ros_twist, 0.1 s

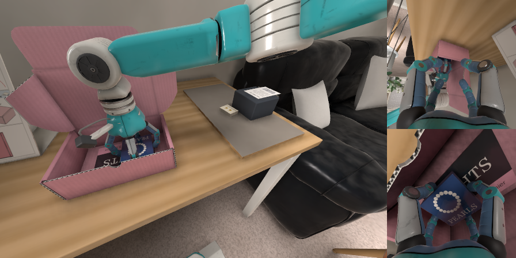R 436 -8 770, 1 -2 -100, 99 -10 1, 76, tips 0 -45 123, 46 0 123, 0 45 123, -44 0 123. L 389 259 906, 25 -60 -76, 46 76 -45, 50, tips 0 32 123, 31 0 123, 0 -32 123, -32 0 123. Base. Head -26 39. Camera 153 -38 1035, 69 -34 -63, -44 -90 0

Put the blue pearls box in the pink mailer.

right_twist: {linear: {x: 0.000, y: 0.000, z: 0.000}, angular: {x: 0.00, y: 0.00, z: 0.00}}
right_gripper: {position: 0.080}
right_thumb: {thumb_x: 0.000, thumb_y: -0.015, thumb_z: 0.000}
right_index: {index_x: 0.016, index_y: 0.000, index_z: 0.001}
right_middle: {middle_x: 0.000, middle_y: 0.016, middle_z: 0.001}
right_ring: {ring_x: -0.015, ring_y: 0.000, ring_z: 0.001}
left_twist: {linear: {x: 0.000, y: 0.000, z: 0.000}, angular: {x: 0.00, y: 0.00, z: 0.00}}
left_gripper: {position: 0.050}
left_thumb: {thumb_x: 0.000, thumb_y: 0.000, thumb_z: 0.000}
left_index: {index_x: 0.000, index_y: 0.000, index_z: 0.000}
left_middle: {middle_x: 0.000, middle_y: 0.000, middle_z: 0.000}
left_ring: {ring_x: 0.000, ring_y: 0.000, ring_z: 0.000}
cmd_vel: {linear: {x: 0.000, y: 0.000}, angular: {z: 0.00}}
head: {pan: 0.00, tilt: 0.00}
